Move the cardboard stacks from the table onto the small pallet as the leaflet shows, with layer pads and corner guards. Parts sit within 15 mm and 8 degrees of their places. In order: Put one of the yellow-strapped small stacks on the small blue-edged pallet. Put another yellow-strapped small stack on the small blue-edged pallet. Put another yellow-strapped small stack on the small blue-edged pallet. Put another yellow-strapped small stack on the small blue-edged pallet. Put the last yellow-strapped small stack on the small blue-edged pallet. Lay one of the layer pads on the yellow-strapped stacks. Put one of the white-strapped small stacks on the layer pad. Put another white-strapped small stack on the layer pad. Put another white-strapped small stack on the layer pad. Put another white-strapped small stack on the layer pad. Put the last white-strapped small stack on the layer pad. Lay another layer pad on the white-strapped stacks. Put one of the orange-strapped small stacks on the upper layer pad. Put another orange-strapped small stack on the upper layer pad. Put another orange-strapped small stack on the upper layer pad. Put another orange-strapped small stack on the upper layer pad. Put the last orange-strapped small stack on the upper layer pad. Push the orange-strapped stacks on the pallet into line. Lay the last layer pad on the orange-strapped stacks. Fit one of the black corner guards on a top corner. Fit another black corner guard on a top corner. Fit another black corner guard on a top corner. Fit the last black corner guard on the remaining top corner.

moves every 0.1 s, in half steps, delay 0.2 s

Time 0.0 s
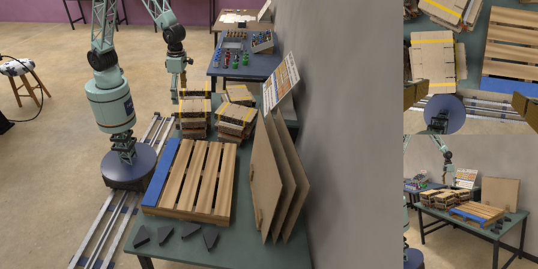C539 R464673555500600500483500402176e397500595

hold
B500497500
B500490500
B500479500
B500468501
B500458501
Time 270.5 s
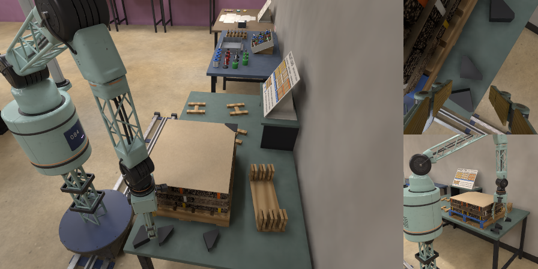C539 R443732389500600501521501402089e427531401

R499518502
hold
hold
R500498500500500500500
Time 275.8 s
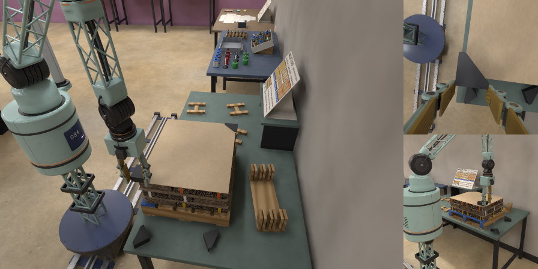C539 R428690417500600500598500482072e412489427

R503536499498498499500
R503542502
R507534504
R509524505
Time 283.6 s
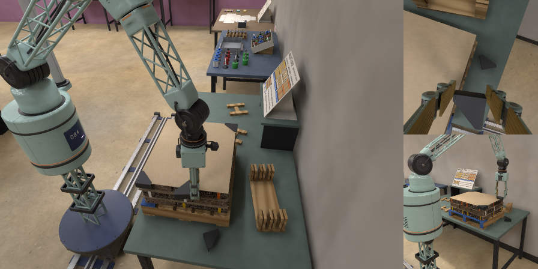C539 R491690406498600500499500400072e432508434

R607502515499514495500
R601502514499512495500
R588502513499510495500
R563504507499508495500
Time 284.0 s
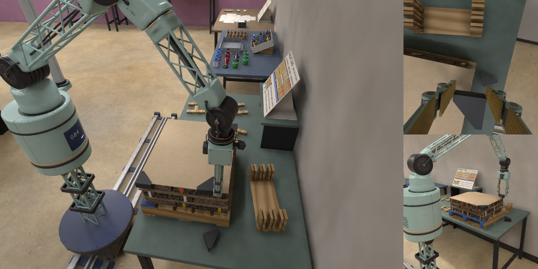C539 R514690409498600500488500401072e442519439

R539502505
R517502503500502496500
hold
hold
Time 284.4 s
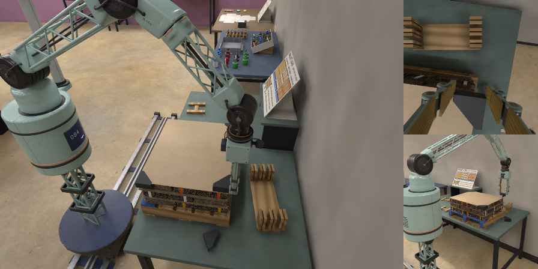C539 R529691411499600500483500401072e447527442

hold
R501510498
R501522498
R501536498500498500500
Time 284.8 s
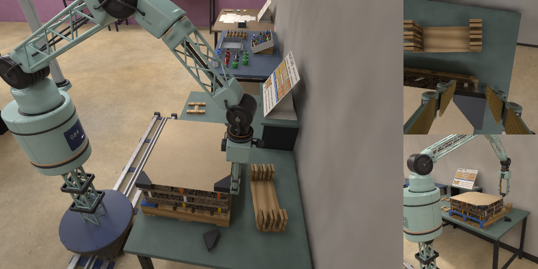C539 R529690411500600500482500402072e447526441

R498542499
R495536504
R492526509
R494512510
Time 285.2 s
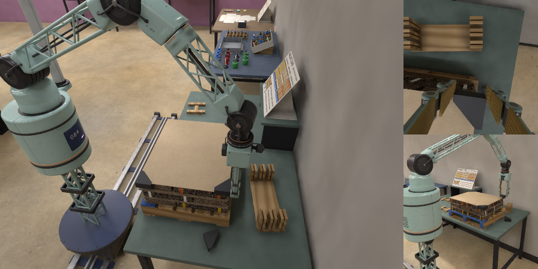C539 R529697411500600500483500401072e449531440

R496510507
hold
R499502502500500500517
hold
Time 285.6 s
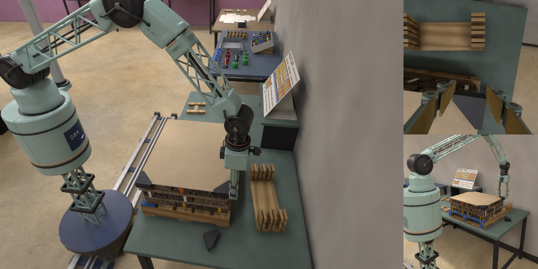C539 R528701413500600500483500401072e450532441

hold
hold
hold
hold
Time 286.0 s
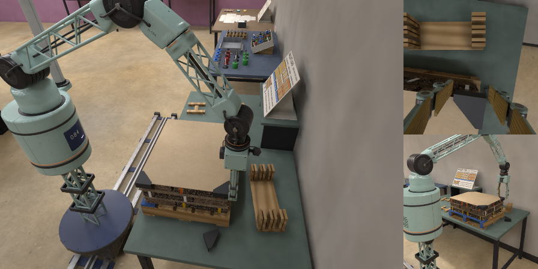C539 R528701413500600500483500401089e450532441

R502488497
R503476495
R504462493
R502452492500498500500
R498434492500494500500
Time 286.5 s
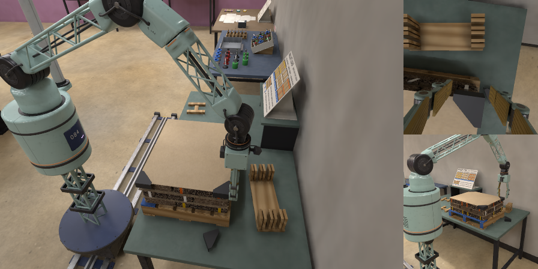C539 R528699412501600500483500401089e449531441

R488422493500490500500
R469422489501488503500
R453436481501486503500
R433468472501484503500
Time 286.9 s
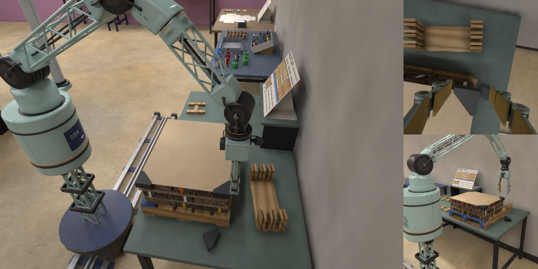C539 R528686411501600500487500401089e445522442

R417498464501486503500
R412524457501486503500
R416534450501486503500
R429540439501488503500
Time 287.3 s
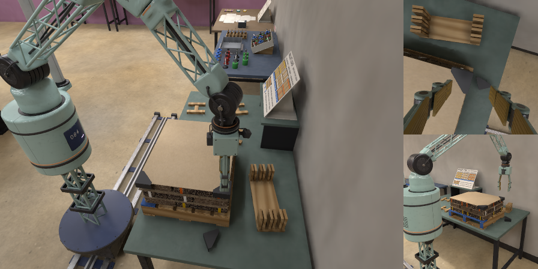C539 R514678405501600499498499400089e436510438

R443546431501490503500
R462560435501490503500
R479576445499490502500
R490592462497488501500
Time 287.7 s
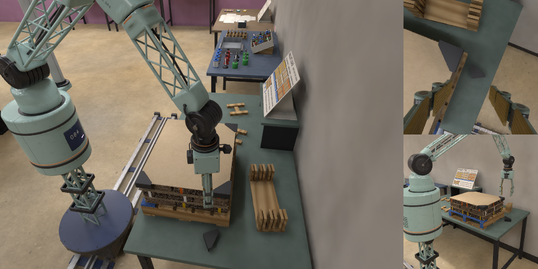C539 R499686392501600500508500400089e431511428

R493600477497486501500
R496604488497486501500
R500606493497488498500
R501608498497488498500
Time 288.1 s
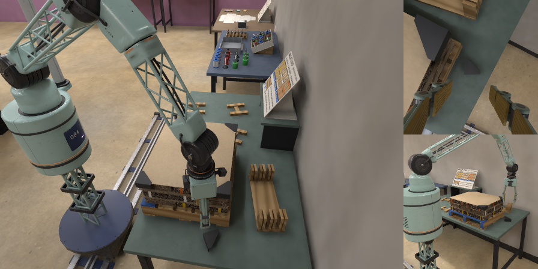C539 R496704384500600501517501401089e435525418

R502604501497488498500
R502598501497490498500
R502584501498492496500
R500560500498494496500
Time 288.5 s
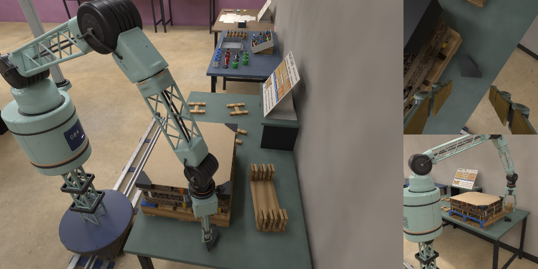C539 R495727383499600501526501403089e442543414

R500538500498496496500
R501516503
hold
R502500501500500500500
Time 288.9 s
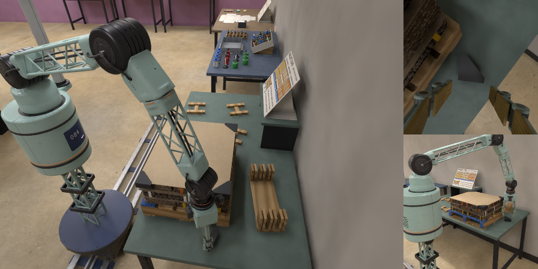C539 R496741382500600500531500405089e445554412

hold
hold
R501512498
R499526497
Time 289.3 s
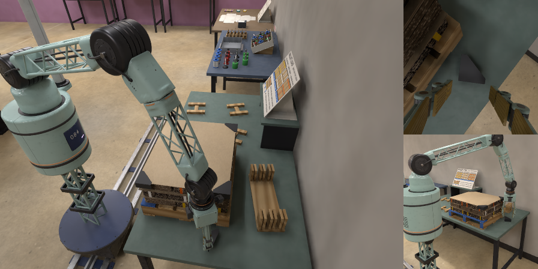C539 R496742383500600500531500405089e446554412

R498542499
R500548500
R500544500
R500534500
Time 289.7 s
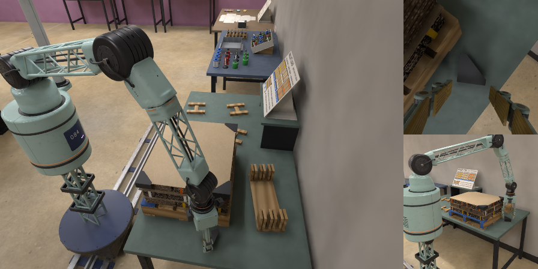C539 R496747382500600500531500405089e446559411

R500516500
hold
R500500500
hold
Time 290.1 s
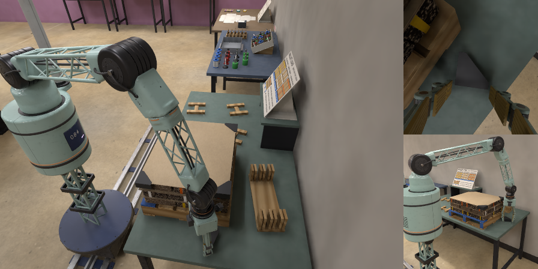C539 R496754383500600500531500405089e448565411

R500500500498500499476
hold
hold
hold
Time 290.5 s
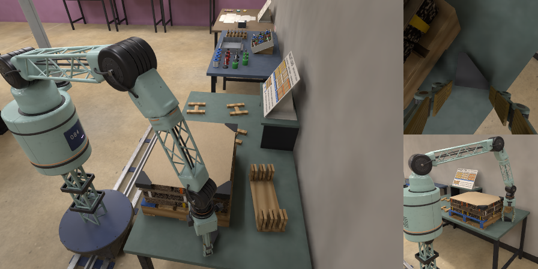C539 R495754383500600500531500405088e448565411

hold
hold
R500498500
R500486500500500500490
R500470500
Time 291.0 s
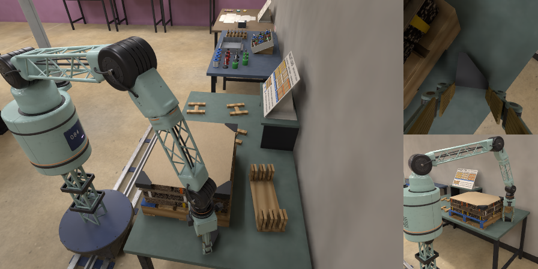C539 R496754383500600500531499405072e448565411

R500440500502502501500
R497416501502504501500
R500396500502506501500
R500390500501506503500
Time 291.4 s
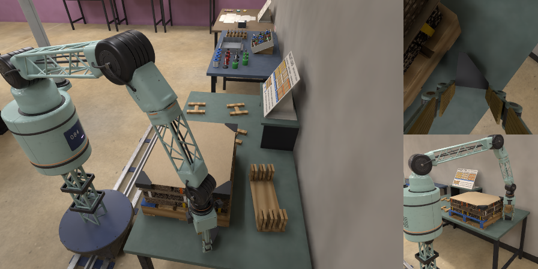C539 R496748383501600499530499405072e447559411

R500388500502506504500
R500384500502506504500
R500384500502508504500
R500386500502508504500
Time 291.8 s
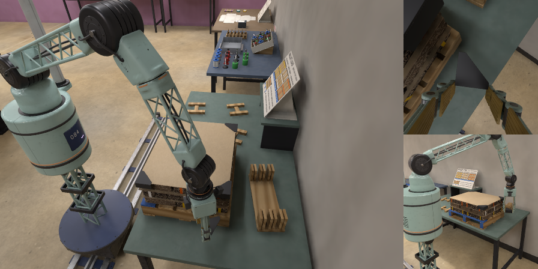C539 R495725383502600499526499404072e441539415

R499386502502506504500
R498386508502506504500
R492392525501508503500
R485402545501508503500
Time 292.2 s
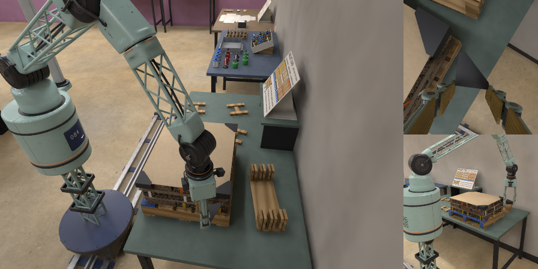C539 R495700383501600499521499402072e433521419

R475424569501508503500
R467452590502510504500
R463480604502510504500
R461496607503508502500
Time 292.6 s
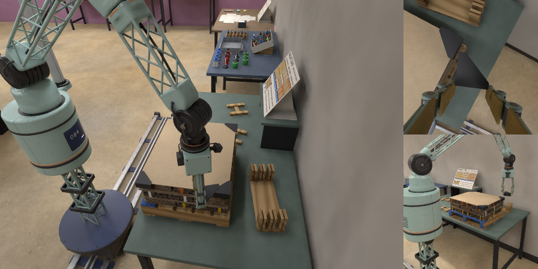C539 R492679392502600499516498401072e426503428

R461508607503506502500
R461512607505506503500
R460512609505506503500
R460512609503506502500
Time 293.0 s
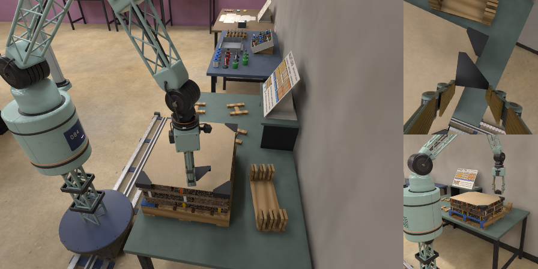C539 R484677414502600498509498400072e424494441

R461512607503506502500
R461512607503506502500
R461512607503506502500
R459512608503506502500
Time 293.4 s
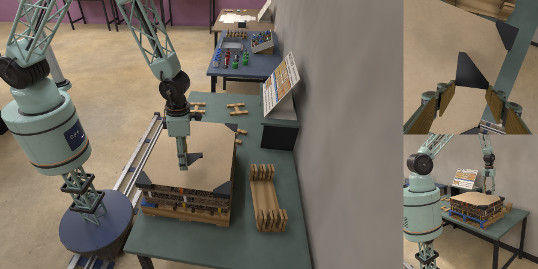C539 R475680437502600498504498400072e424489454

R460512609503506502500
R461512607503506502500
R459512608503506502500
R459512608505506503500
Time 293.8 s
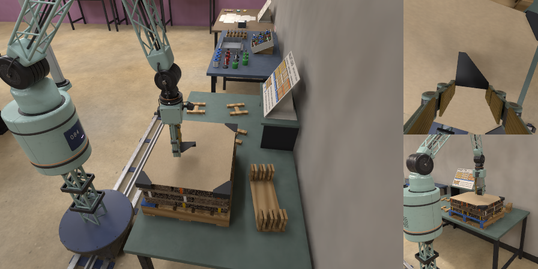C539 R467682459501600498500498400072e426487469

R461512607503506502500
R461512607503508502500
R460512609503508502500
R460512609503506502500
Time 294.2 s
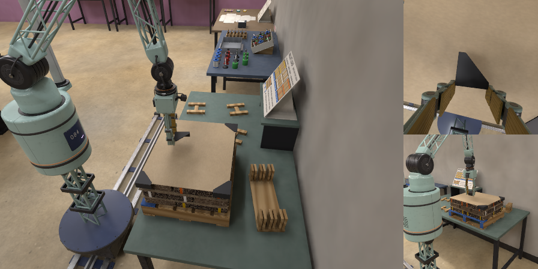C539 R458685482501600498495498400072e427486485

R461512607503506502500
R460514606503506502500
R460512606503508502500
R460512606502508501500
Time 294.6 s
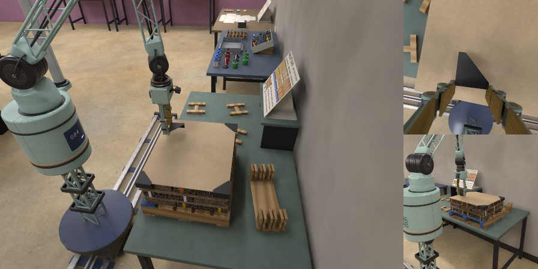C539 R449687505501600499490499400072e427486504

R463512601502508501500
R469510591502508501500
R477508566
R487504541500504500500
